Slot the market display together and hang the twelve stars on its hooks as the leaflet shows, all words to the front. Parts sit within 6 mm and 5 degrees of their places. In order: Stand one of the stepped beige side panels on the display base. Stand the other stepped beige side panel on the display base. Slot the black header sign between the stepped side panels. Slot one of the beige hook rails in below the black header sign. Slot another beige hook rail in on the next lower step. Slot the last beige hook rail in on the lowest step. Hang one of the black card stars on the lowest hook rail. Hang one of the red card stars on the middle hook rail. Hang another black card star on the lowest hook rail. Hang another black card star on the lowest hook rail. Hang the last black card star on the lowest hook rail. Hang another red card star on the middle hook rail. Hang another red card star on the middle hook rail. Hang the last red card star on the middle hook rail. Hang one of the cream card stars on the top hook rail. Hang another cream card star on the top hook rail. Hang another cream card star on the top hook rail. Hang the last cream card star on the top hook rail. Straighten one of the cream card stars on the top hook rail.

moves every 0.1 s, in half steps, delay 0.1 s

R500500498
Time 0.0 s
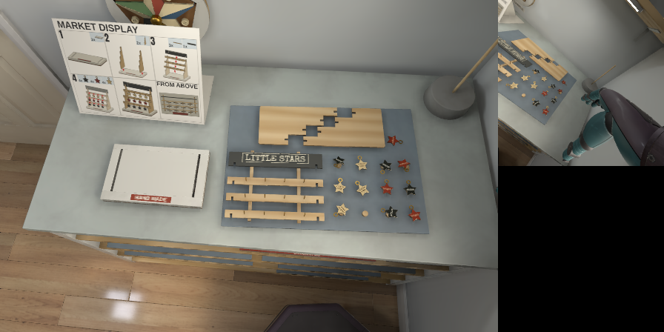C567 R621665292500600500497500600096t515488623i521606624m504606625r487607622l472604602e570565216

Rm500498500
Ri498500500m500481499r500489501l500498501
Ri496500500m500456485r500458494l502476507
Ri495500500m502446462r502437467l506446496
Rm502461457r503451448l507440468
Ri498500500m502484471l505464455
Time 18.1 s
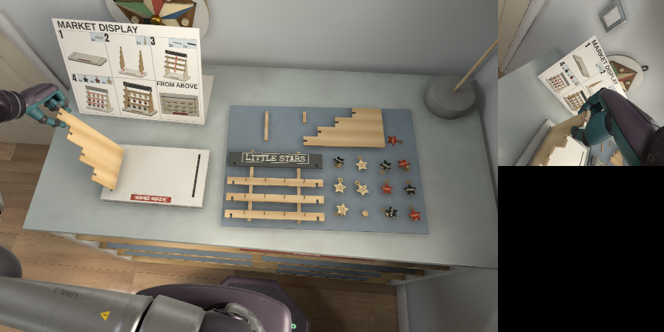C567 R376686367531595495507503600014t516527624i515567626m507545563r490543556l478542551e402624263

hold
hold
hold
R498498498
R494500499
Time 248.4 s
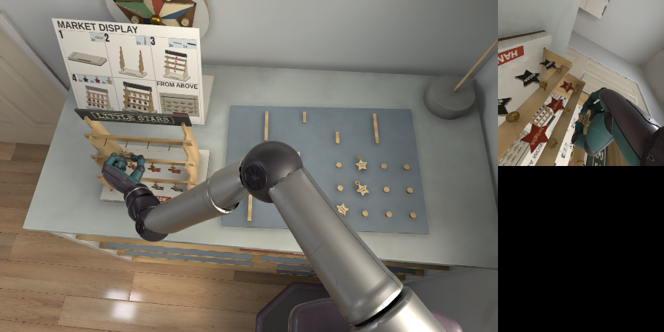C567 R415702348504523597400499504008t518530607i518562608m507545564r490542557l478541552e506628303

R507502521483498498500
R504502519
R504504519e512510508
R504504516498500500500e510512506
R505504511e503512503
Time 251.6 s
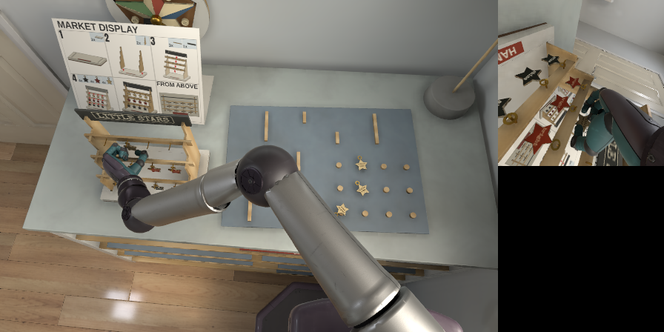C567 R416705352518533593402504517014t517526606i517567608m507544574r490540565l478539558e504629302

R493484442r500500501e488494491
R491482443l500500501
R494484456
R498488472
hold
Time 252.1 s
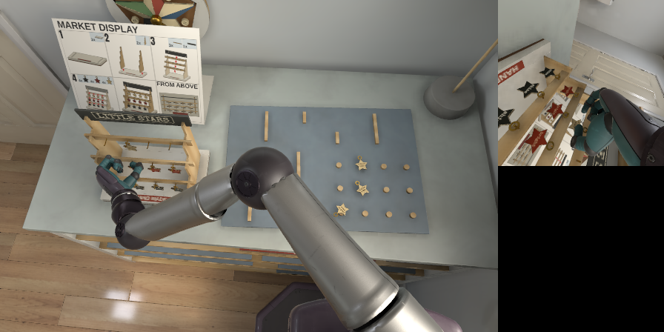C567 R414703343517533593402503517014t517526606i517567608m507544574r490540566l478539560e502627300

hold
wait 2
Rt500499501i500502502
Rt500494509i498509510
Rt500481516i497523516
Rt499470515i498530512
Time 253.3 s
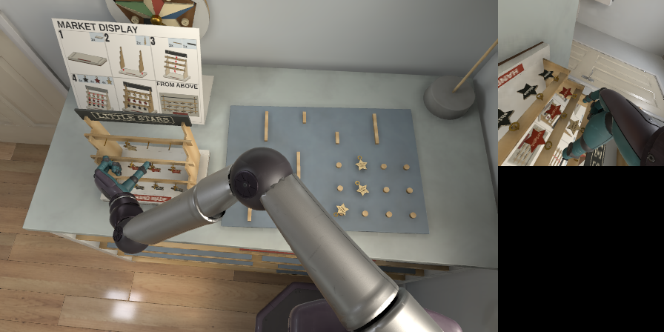C567 R414702341518533593402504517070t516489623i515605624m507544574r490540566l478539560e502626300

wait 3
R509498494500496498500t500510502i500494502
R520498489499492496500t500518502i500488502
R539500481498484492500t500516501i500489501
R557502472497478486500t500511500i500489500
R580504463494468481500t500511500i500489500e566450536
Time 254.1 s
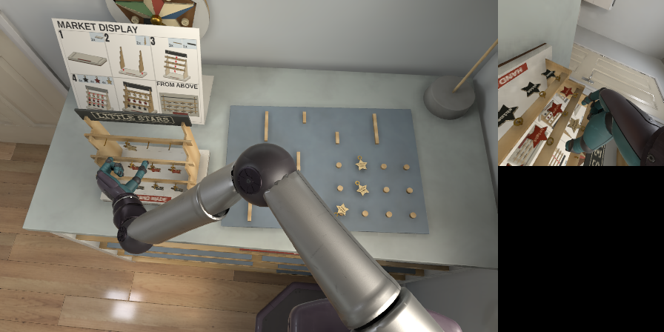C567 R416702340515533593401505513050t515504625i515594626m507544574r490540566l478539560e504624301

R596504453493460477500t500514500i500488500e585438540
R619506446491450471500t500513500i500489500e603422538
R638506438490442467500t500510500i500489500e616412531
R649508435490438463500t500508500i500488500e622410521
R655510434487438462500t500500499i500497499e628410512
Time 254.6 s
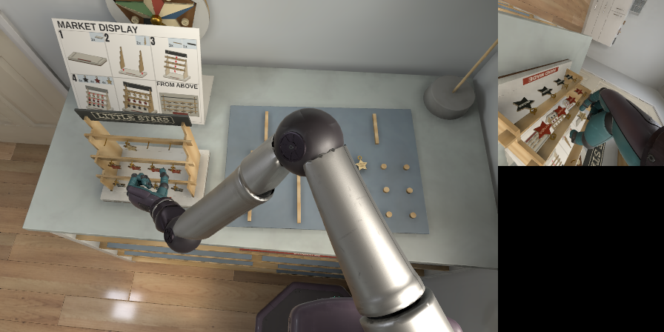C567 R435703331493536593404522484024t515521625i515577626m507544574r490540566l478539560e521610309

R656510438487438460500t500506498i500492498m500500498r500500497l501501498e630414501
R657510443484438458500t500501500i500498500m499500500r500500499l501500500
R657512450484438457500t500505500i500494500m500500499r500500499l500500499
R656512456481440455500t500505499i500495499m500500497r500500497l500500498
R654514463481442451500t500501500i500499500m500500501r500500501l500500501
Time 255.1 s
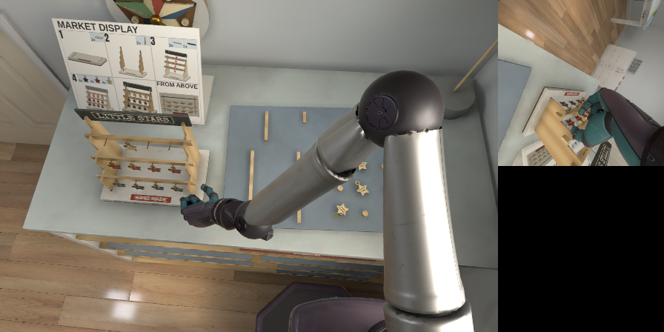C567 R465706319466550580429542443014t515527624i515568625m506543573r490540565l479539559e548593309

R653514471480444449500t500497501
R651516480480446447500
R649516486478448448500e553466471
R644518494477452446500e525472476
R640518501477454444500
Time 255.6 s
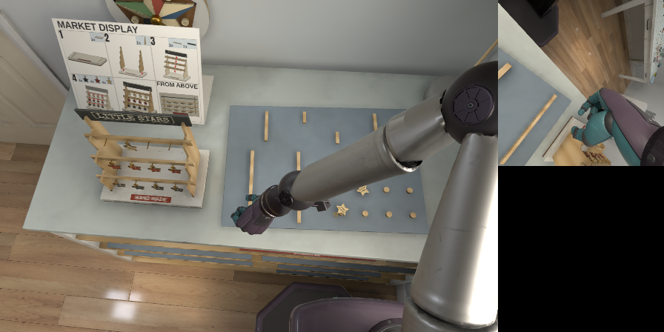C567 R495710313460572556474550417014t515526625i516567625m506543574r490540566l479539560e566583303

R635520508478458441500
R633520515480460439500
R630520520480462439500
R628522522480464439500
R626524522480464439500
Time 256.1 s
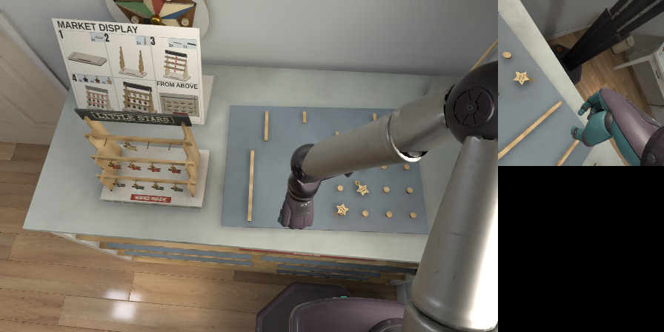C567 R523715313479592534518538409014t515526625i516567625m506543574r490540566l479539560e563580301

R626526522480464439500
R624534523482464439500
R620544522482466440500
R594562517487472452500
R566572511490480465500
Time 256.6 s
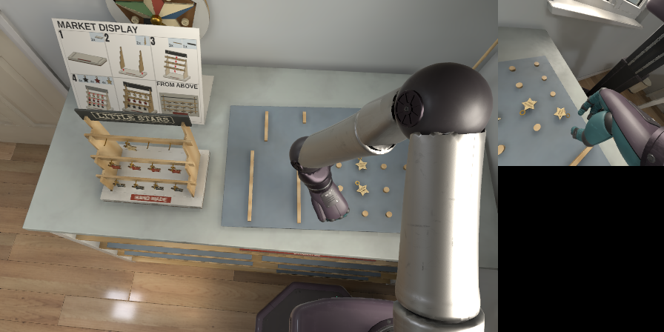C567 R550722317512597520551511415014t515526625i516567625m506543574r490540566l479539560e552589307

R536568506
R517554502
R506534499
R502518498
R500508500
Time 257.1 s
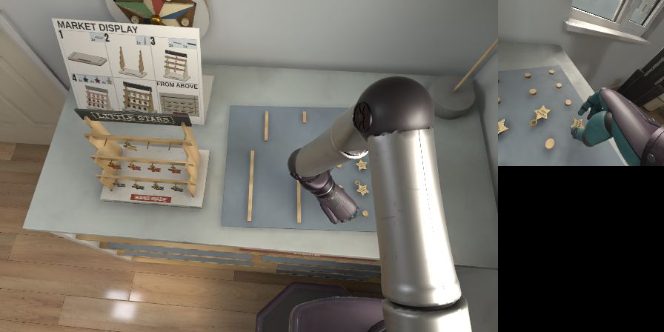C567 R559734319525595517559499420014t515526625i516567625m506543574r490540566l479539560e546603313

hold
hold
hold
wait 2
R501512496t500498500i500502501
R503522495
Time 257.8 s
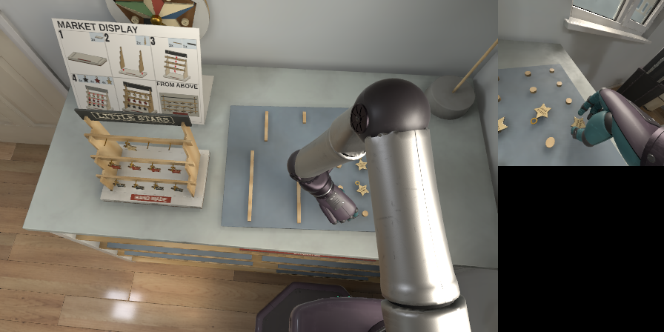C567 R559735319525595517559499420014t515526625i516567625m506543574r490540566l479539560e545604313

R503524495i500501500
R502518498
hold
hold
hold
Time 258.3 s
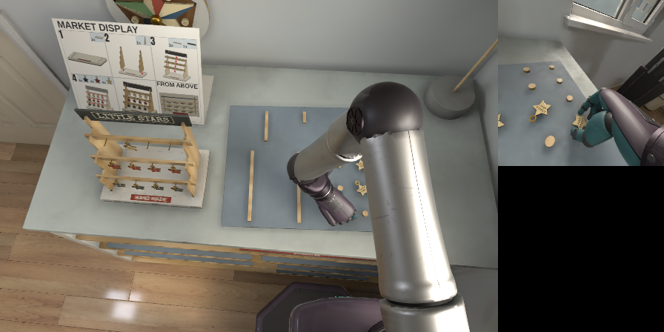C567 R559739319525595517559499420017t515525625i516569625m506543574r490540566l479539560e545607314

hold
Rt500506500i499495500
hold
Rt500506500i500495500
Rt500505500i501494500
Rt500501500i500498500
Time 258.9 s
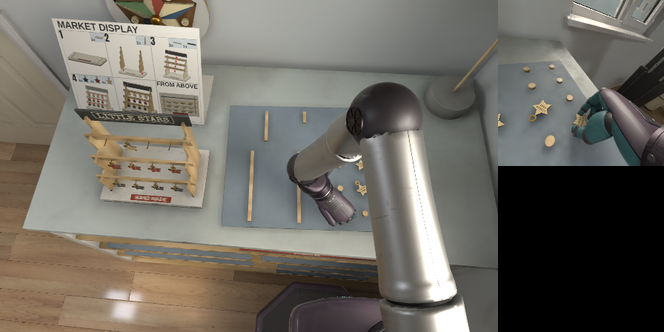C567 R559739319525595517559499420009t515530625i515564626m506543574r490540566l479539560e545607314

Rt500505498i500494498m500500499r500500499l500500499
R502496498t501506498i501494498m500500497r500500497l501500497
R502492498t500508498i501493498e491494498
R502480498m500500497r500500497l501500497e492484494
R500466498m500500497r500500497e498470490
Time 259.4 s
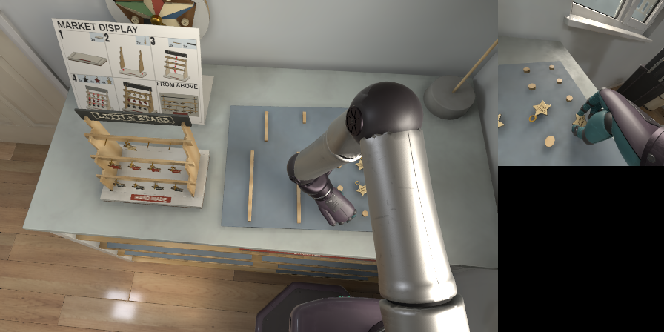C567 R559738319525595517559499420007t515531624i515563625m506544571r490540563l479539557e545607314

R487448495503504503500t501507498m500500497l500501498
R461434491507512511500
R427430484513524522500m500500497r500501498l500501499
R390436476520536534500
R362444472524544544500
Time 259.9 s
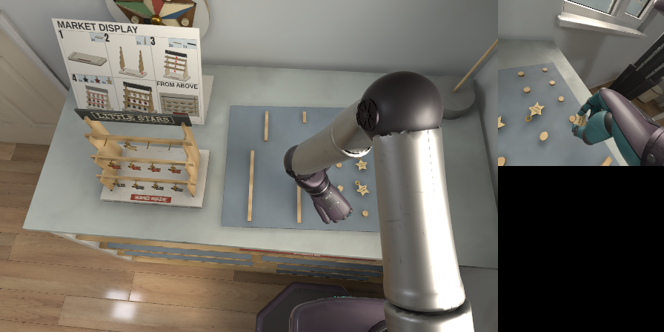C567 R551727318520596520553507415007t515531624i515563625m506544567r490541560l479540554e546596311

R347452469525550548500
R341456469526552550500
R339458469526552551500
R338460472526552551500
R336462474526552551500
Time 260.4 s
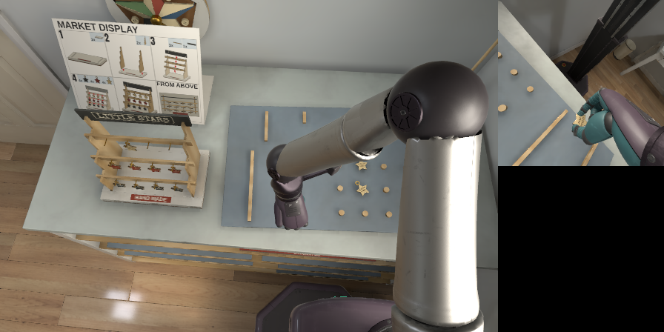C567 R519718312498594535514535407007t515531624i515563625m507544566r490541559l479540554e550583304

R335464480529552553500
R333464487529552553500
R333466495529554553500
R331468504529554553500
R332472512529554555500
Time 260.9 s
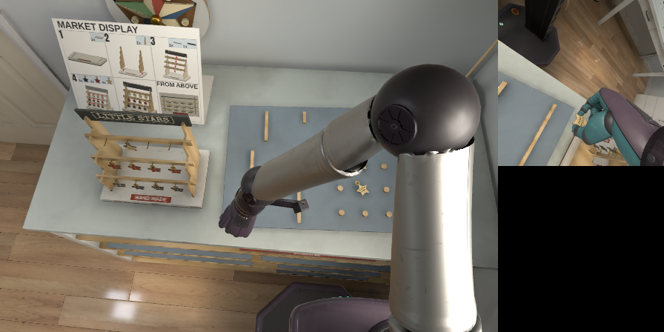C567 R485711310484581556466548419007t515531624i515563625m507544566r490541559l479540554e543577298

R332472520529552555500e374506453
R333474530529552555500e370520452
R334476538531552553500e368536450
R337478548531554553500e368550450
R337480552530554551500e370566452
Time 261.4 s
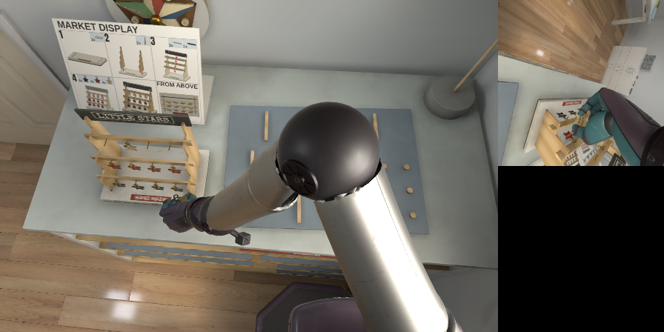C567 R450705317482562576424540449007t515531624i515563625m507544566r490541559l479540554e518578288

R336482556530552551500e377582454
R337482558530552551500e383598455
R338484562530552551500e390616458
R341486569530552551500e398636460
R365492572526544543500e418640472
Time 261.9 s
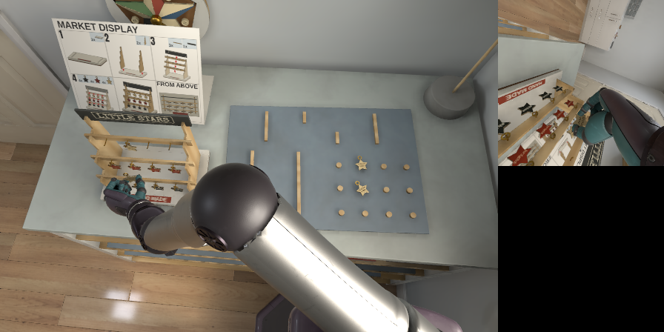C567 R417700330495541591402515488007t515531624i515563625m507544566r490541559l479540554e494594279

R402502576522534532500
R444508568515520521500
R476512557509510510500
R493510541
R501508524
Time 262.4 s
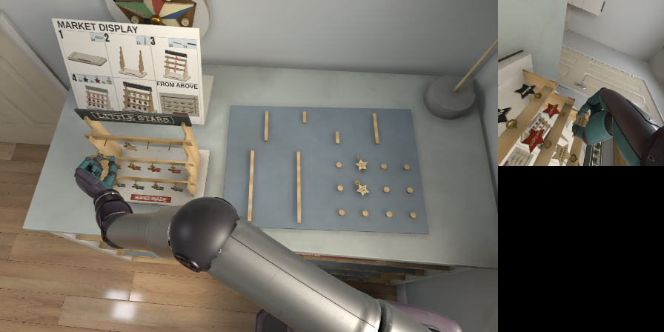C567 R401701343507531595400497509007t515531624i515563625m507544566r490541559l479540554e483616276

R503504512
hold
hold
R502498498
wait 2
R503498505497500503500
R506498515494498501500
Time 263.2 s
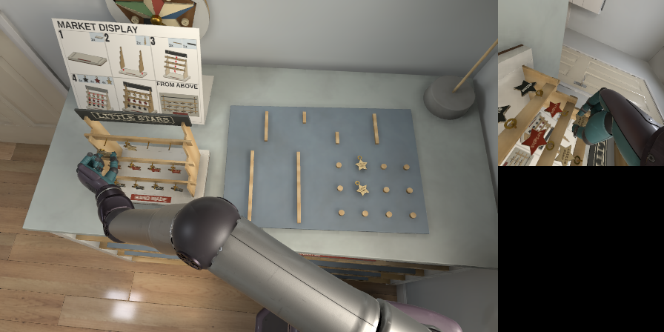C567 R401702346507531595400497508007t515531624i515563625m507544566r490541559l479540554e483619277

R507500523
R505502523
R504504519
R504504516
R505504511
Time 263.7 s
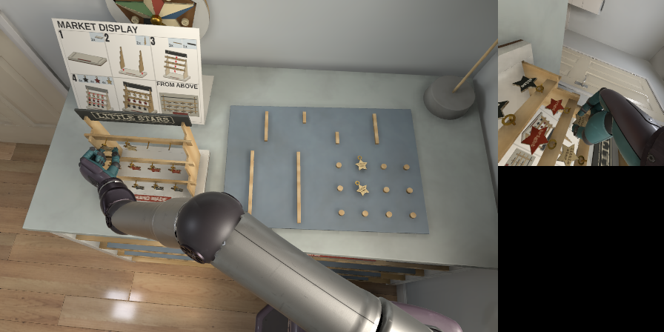C567 R401703350506533594400497508007t515531624i515563625m507544566r490541559l479540554e484619279

hold
hold
R502498500
hold
hold
hold
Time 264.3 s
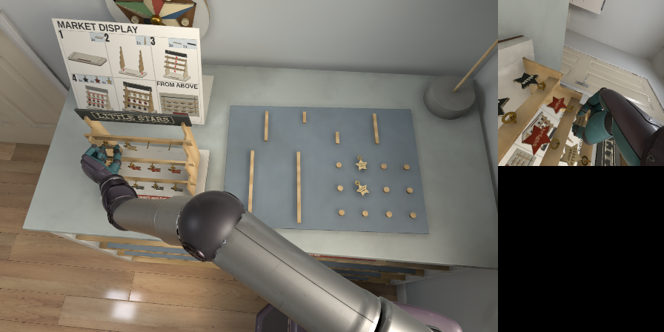C567 R401703352506533594400497508007t515531624i515563625m507544566r490541559l479540554e484621280

hold
Rt502507499r500501499l500500499
hold
hold
R505498497500502502500
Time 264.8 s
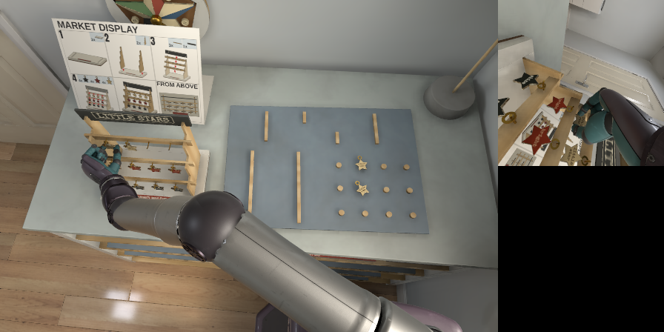C567 R401704352506533594400497508007t516531625i515563625m507544566r490542559l478540553e484621280

hold
R505498497498502500500
hold
hold
hold
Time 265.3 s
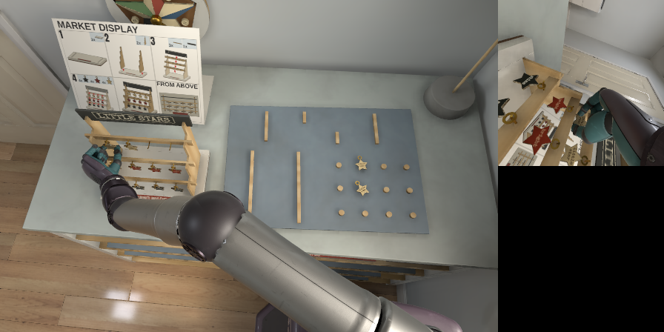C567 R402704352507534594400496509007t516531625i515563625m507544566r490542559l478540553e485620280

hold
R502500498t500505499i501495499
R503502495t500502500i500498500
R502502491t500499500i500501500
R502500481t501497500i500503500
R499496467t501495500i500504500
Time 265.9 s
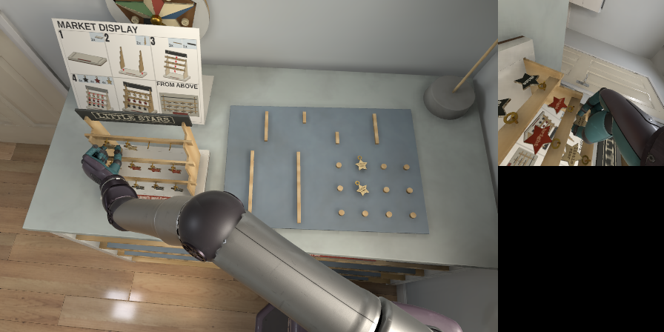C567 R402704352507534594400496509009t516530625i515564626m507544566r490542559l478540553e484621280

R499490453
R507484439502500500500t500498500m500500502r500500502l500500502
R521478432t499500499m500501504r500500503
R550482439505500497500r500500504
R577488462505500495500m500501504l500500502
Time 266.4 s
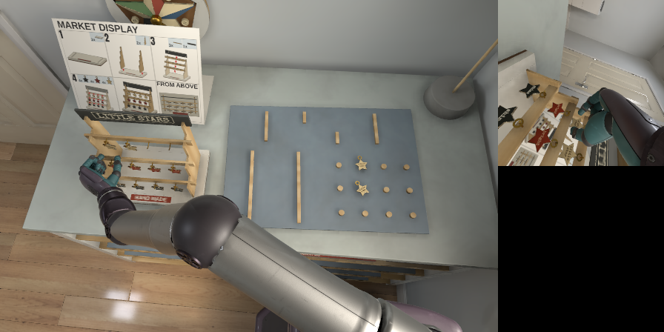C567 R402702343507534594400497508015t516526625i515568626m507544568r490542560l478540555e483616277

R576496499505500495500r500500502
R555498533r500500502l500500502
R528498543m500500502
R513498538r500499501l500500502
R507498523r500499501
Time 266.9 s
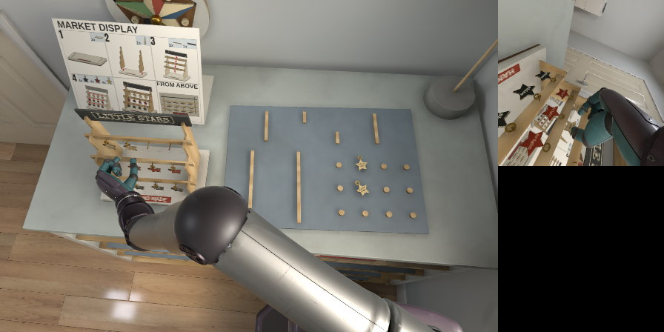C567 R414701342507531595400499508015t516526624i515568626m507545572r490542564l478540557e486609278

R505498511m500499501
Rr500499501l501499501
hold
hold
Rt499504500i500493499
hold
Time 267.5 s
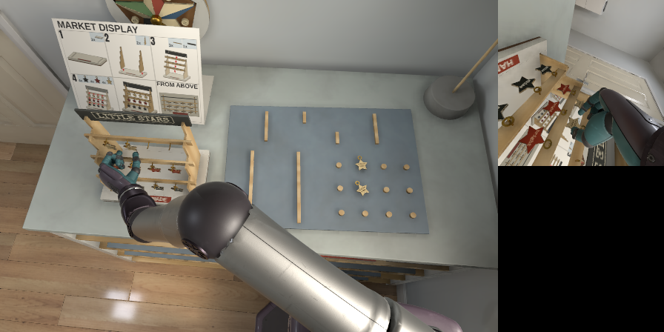C567 R414701346507531595400499508015t516526624i515568626m507544574r490540566l479539559e487609279

Rt500504500
Rt500504500i500498500
Rt500504500
Rt500503499i500496499l500500499
Rt500501500i500499500l501500500
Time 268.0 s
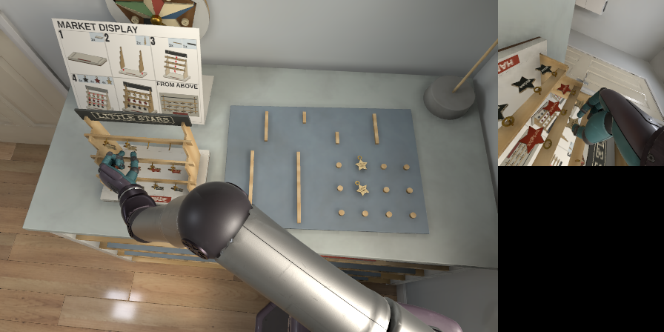C567 R414701346507531595400499508005t515532624i515561625m507544574r490540566l479539559e487609279

Rt500503499i500497499l500500499
Rt500504499i500496499m500500497r500500497l500500498
Rt500501500i500499500m499500500r499500500l500500501
Rt500502500i500498500m500500499r500501499l500500499
Rt500497501i500504501m500500502r500500502l500500501
Rl500500501
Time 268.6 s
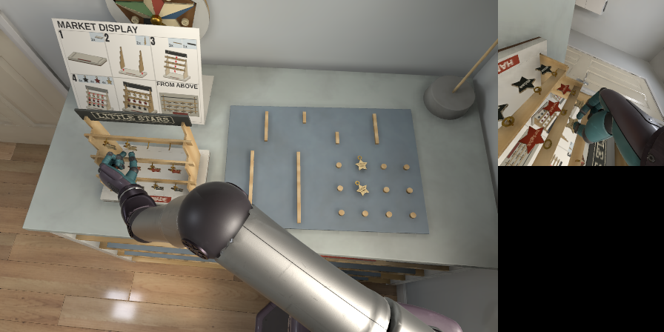C567 R414701346507531595400499508000t515536623i516557625m506544573r490540565l479539558e487609279

hold
hold
R506496507502496508500i499500500
R507494513504492516500
R510496516503492514500
R507496513502494510500
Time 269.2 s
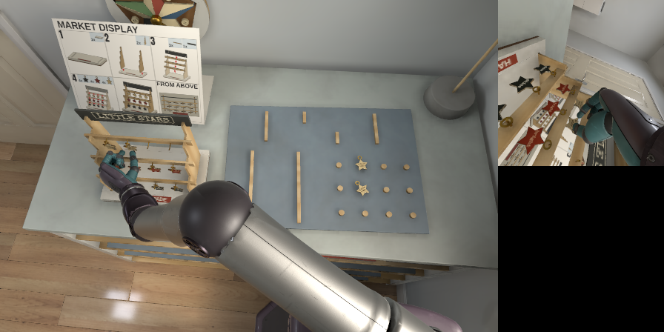C567 R415701346505531595400496507004t515533624i516560625m506544574r490540566l478539560e487610280

R504496509
R502496508
hold
R502498502
R503498497
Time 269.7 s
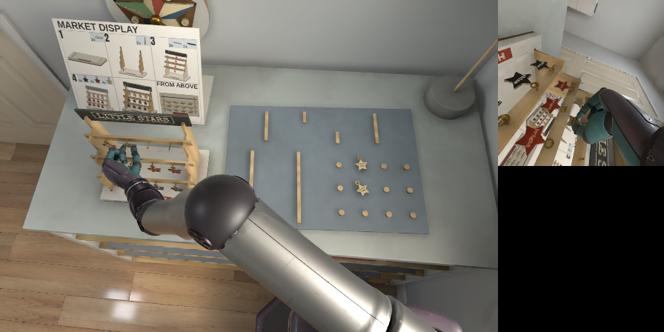C567 R415701349501530595400491504004t515533624i516560625m506544574r490540566l478539560e489610282

R503498495
R503498493
R502498491
R502498491
R500498490
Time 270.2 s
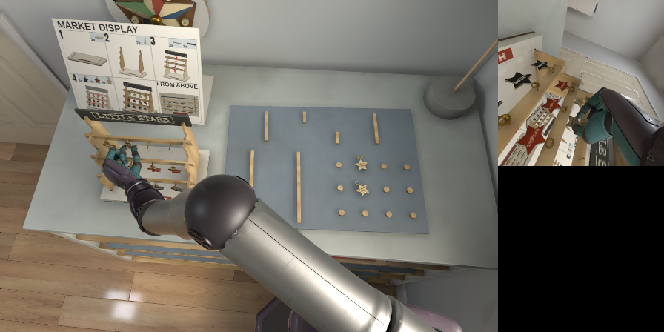C567 R415701349501530595400491504004t515533624i516560625m506544574r490540566l478539560e488610282

R500496490
R499496488
R501496485
R500498484e500502500
hold
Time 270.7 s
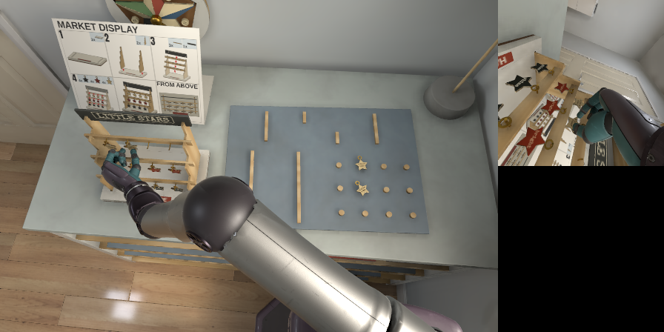C567 R415701347501530595400491504004t515533624i516560625m506544574r490540566l478539560e488610281

R502498491
hold
hold
hold
R502496489t500493500i500507500
R503492479
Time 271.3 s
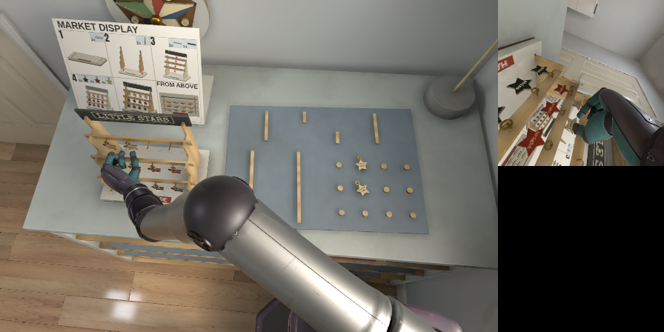C567 R415701345501530595400491504004t515533624i516560625m506544574r490540566l478539560e488610282

R509488459498500498500
R522484446493498497500
R550486441487496497500i499501500
R584492444478492495500
R619500448467490491500
